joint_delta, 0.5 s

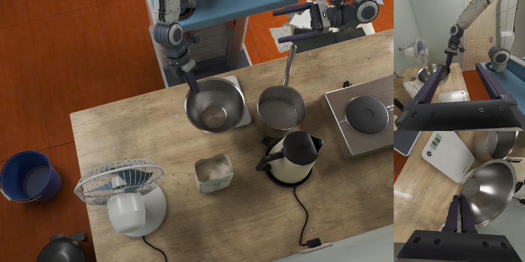R joints 18 3 134 34 32 11, 627 -219 249, 33 21 -92, 77 50 39, 6. L joints 18 17 117 64 103 46, 586 60 427, -16 -97 -15, -98 15 9, 80. Torso joints 817. Camera 1165 -350 1365, -33 8 -94, 28 96 -1

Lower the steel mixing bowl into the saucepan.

R293565419503527464494
